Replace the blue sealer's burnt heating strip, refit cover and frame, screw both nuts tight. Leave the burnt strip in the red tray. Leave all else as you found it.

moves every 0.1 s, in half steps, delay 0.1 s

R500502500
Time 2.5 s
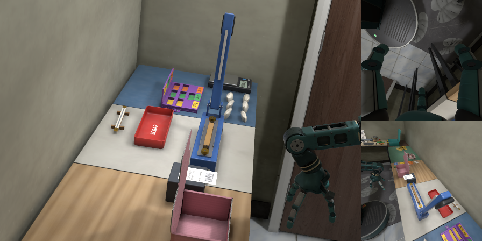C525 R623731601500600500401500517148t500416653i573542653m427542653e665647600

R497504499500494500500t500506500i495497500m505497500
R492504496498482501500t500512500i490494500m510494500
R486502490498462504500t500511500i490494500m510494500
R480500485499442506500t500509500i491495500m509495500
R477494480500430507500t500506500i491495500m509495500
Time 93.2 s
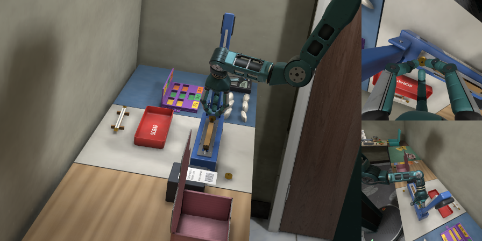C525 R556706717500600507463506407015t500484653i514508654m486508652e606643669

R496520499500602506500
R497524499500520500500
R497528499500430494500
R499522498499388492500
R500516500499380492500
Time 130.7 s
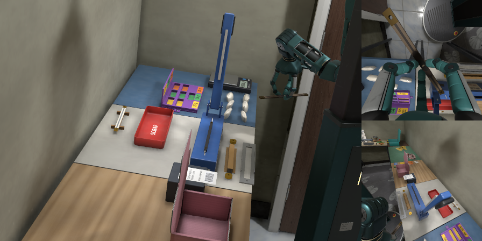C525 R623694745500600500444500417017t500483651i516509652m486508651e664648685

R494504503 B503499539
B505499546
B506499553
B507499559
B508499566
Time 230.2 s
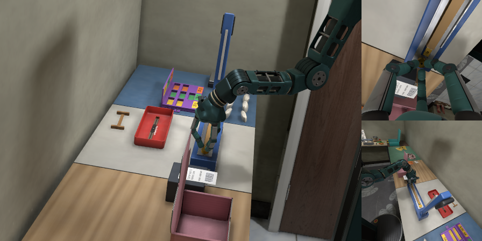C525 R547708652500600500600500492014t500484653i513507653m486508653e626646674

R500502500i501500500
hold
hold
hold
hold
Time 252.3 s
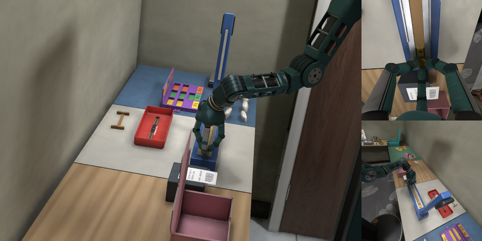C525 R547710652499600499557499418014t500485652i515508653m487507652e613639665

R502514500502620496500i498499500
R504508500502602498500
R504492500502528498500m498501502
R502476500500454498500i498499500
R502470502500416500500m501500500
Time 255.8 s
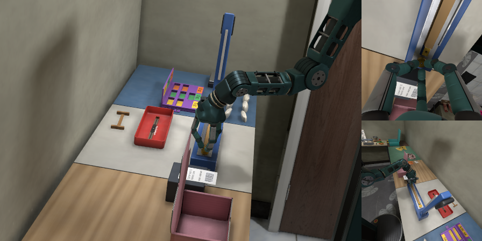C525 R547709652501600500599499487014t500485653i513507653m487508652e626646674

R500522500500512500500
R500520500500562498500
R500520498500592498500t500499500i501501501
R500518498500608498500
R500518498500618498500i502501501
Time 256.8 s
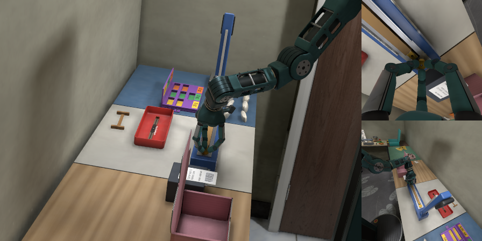C525 R547710652499600499495499400014t500484652i513508651m487507652e600630661

R500486502502514498500
R502486500502452498500t500500501
R504492500502406500500i499500500
R506498502500386500500i499499499
R504500502500382500500
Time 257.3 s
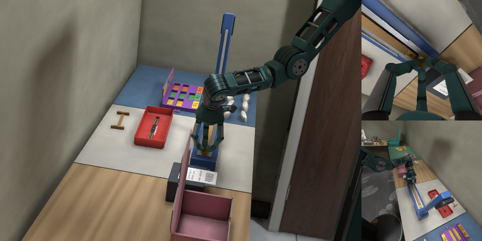C525 R547709651500600499524499403016t500484653i515508654m486508653e611638664

R500504502500382502500
R498504502500384502500t500500499
R500504502500390502500i500500499
R500502502500398502500
R500510502500432502500
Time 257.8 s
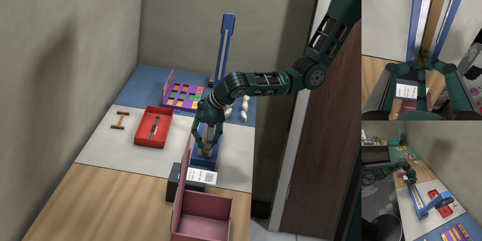C525 R547709652501600500597499476015t500484652i514508653m486508653e625646674

R500522502500476502500
R500522500500528500500
R502518500500572498500
R500518500500598498500i500500501
R500516500500614498500
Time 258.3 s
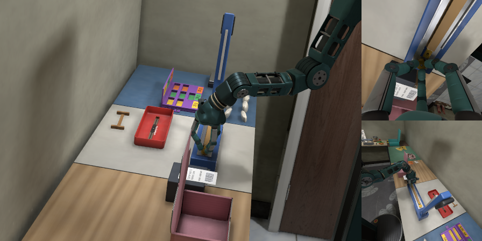C525 R547711652500600499593500463015t500484652i514508652m487508652e622644671

R500516500502620498500t500500501
R500516500502622496500
R500516500502622498500
R500516500502622498500t500500501i499499501
R502508500502600498500
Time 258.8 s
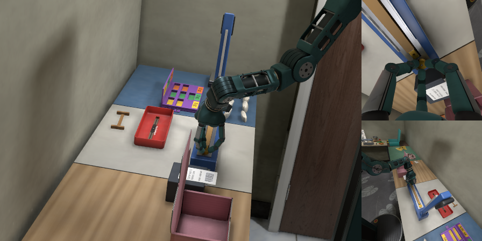C525 R547711652499600499509499400015t500485652i515508652m486508653e603632661

R502492500502552498500i498499502
R504486502
R504488502i498499500
hold
R502496502500502500500i500500499
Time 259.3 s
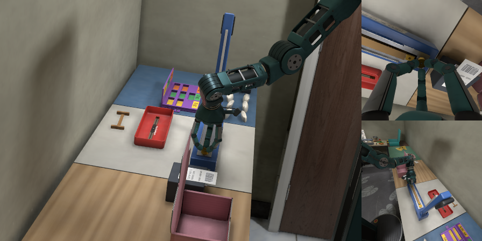C525 R547709652500600500476500403014t500484653i513507654m486508653e600630661

hold
R496502500500480500500t500497499i504502499m497502499
R498502500500438500500t500491499i508505499m493504499
R502500500500408500500m493504500
R504498500500396500500
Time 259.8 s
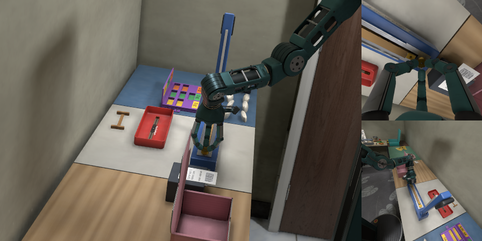C525 R547709652500600499505499400024t500479652i517510652m483510652e607636663

R504498502500394502500
R502500502500396502500
R500502502500396500500
R500502500500396500500
R500504500500416502500
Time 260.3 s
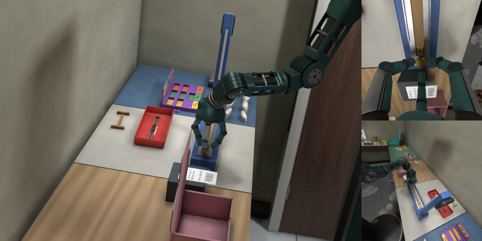C525 R547708652501600500587499450031t500476652i521512652m479512653e623644671

R500508502500458504500
R500514502500488502500
R500518500
R498514500
R500506500
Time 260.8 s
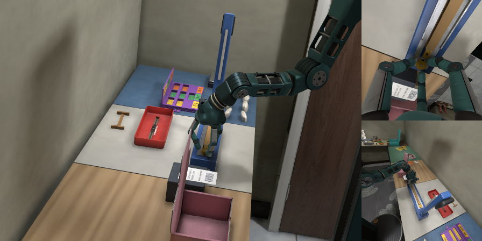C525 R547711652500600500597500477031t500476652i521512652m479512653e625645673

hold
hold
hold
Rt500504500i497498500m504497500
hold
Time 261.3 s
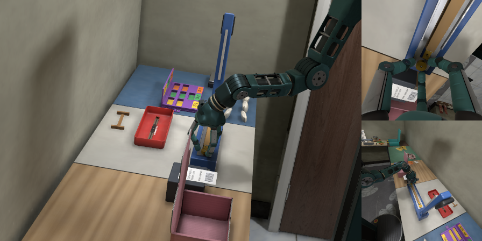C525 R547712652500600500597500477031t500476652i521512652m479512653e625645673

Rt500504501i496498501m505497500
Rt500504501i496498501m505497500
Rt500499500i496498500m501500500
Ri495497499m500500499
Rt500509496i491495495m511494494
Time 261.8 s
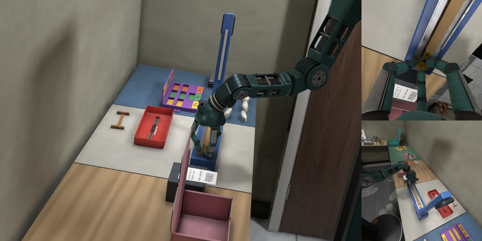C525 R547712652500600500597500477024t500478653i516509653m482510653e625645673

Rt500518493i482489489m520488489
Rt500518493i481489488m522488488
hold
R500502500500514500500t500518491i479488486m523487486
R500504500500544498500t500516492i481489489m522488487
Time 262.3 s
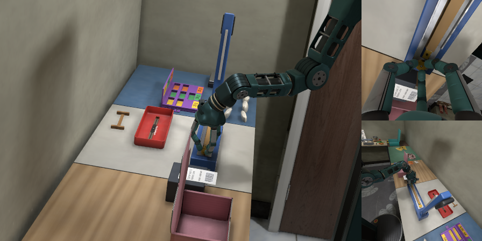C525 R547711652499600500596501473011t500487650i513507651m487507651e624645673

R500508500500566498500
R500508500500574498500t500512494i482489489
R500508500500576498500t500513493i481489488m520488487
R500510500500578498500i480488487m521488486
R500510502502578500500t500514492i479488486m522487485
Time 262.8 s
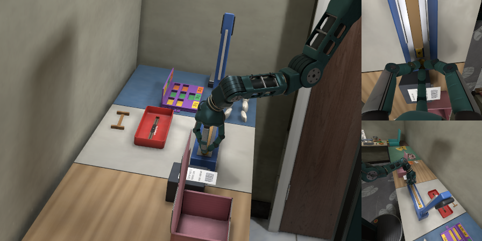C525 R547711652500600499560499420011t500487650i512507651m488507651e615641667

R500510502502576500500i478487485m523487484
R500510502500578498500t500515491i477487484m524486483
R500510502500578498500
R500510502500578498500
R500510502500578498500
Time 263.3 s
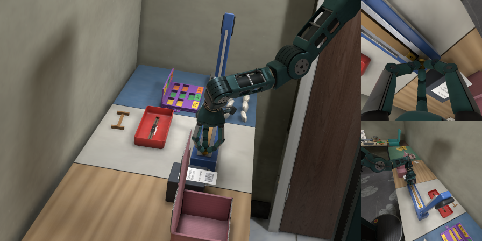C525 R547711652500600500494500400011t500487650i512507651m488507651e602632661

R502510502500566498500
R502510502500536498500
hold
hold
R502506502m523487484
R502498502t500511494i483490489m517490489
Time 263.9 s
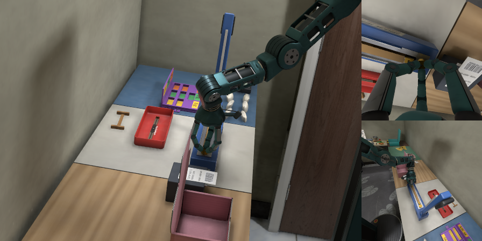C525 R547711652500600499467500405011t500487650i512507651m488507651e596626660

R502484502t500499499i496498497m504498497
R502470502t500490502i507504501m493504501
R502468502t500488503i509505502m491505501
R506488502t500490503
hold
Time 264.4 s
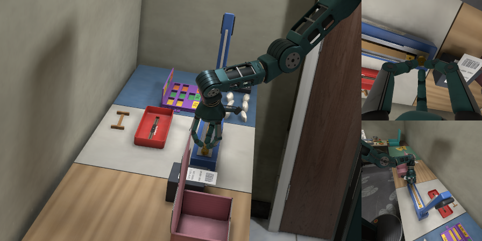C525 R547706652500600500466500406025t500478652i518510652m482510652e599629661

hold
hold
hold
R498500500
R498500500
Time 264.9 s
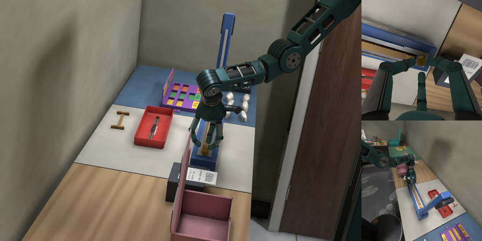C525 R547706652501600500466500406032t500476653i521512653m479512652e598629661

hold
hold
R506494500500488500500t500497500i502501500m498501500
R514484500500472500500t500492500i507504500m493504500
R526470502500452502500t500487500i512507500m489507500
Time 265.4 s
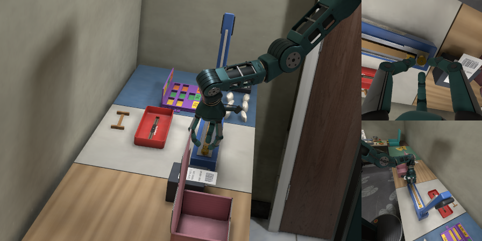C525 R547705652500600499472500404034t500474653i522513653m478513652e602632662

R538458506500436502500t500484500i515509500m486508500
R544452508502424500500m489506500
R546448506502416500500
R546450506500414500500
R544452506500418500500
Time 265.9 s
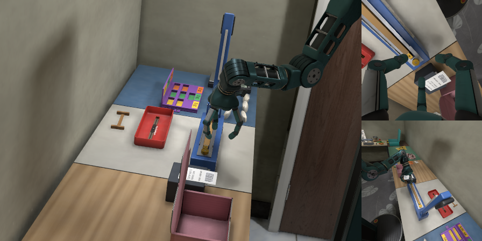C525 R558693653500600500537500407069t500457653i537522653m463521652e624645669

R534462506500436500500
R522474504500458500500
R510488502500478500500
hold
hold
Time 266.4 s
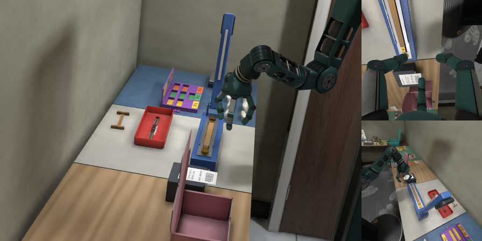C525 R565685654500600500573500432070t500457653i538522653m463522652e632647673

R500500498
hold
hold
hold
hold
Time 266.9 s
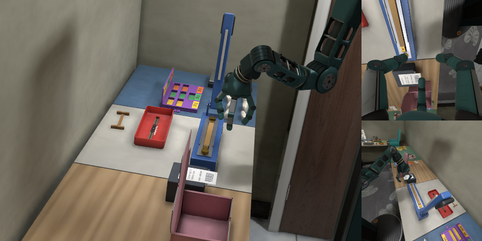C525 R565685654500600500573500431070t500457653i538522653m463522652e632647673

hold
hold
hold
hold
hold
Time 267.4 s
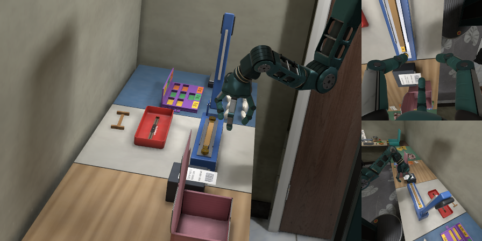C525 R565685654500600500573500431070t500457653i538522653m463522652e632647673

hold
hold
hold
hold
hold
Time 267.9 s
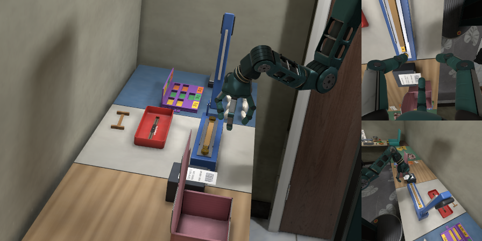C525 R565685654500600500573500431070t500457653i538522653m463522652e632647673

done
